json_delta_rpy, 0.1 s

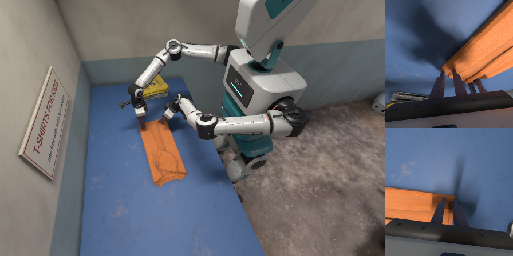R 571 -239 17, 1 0 -100, 4 -100 0, 22. L 446 -249 20, 39 -36 -84, 68 74 0, 23. Base. Camera 570 531 858, -26 -60 -76, -94 32 8

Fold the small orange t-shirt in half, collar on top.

{"right": {"position": {"x": -0.1, "y": 0.3, "z": -0.3}, "grip": 0.13}, "left": {"position": {"x": -0.1, "y": 1.2, "z": -0.1}, "grip": 0.13}}
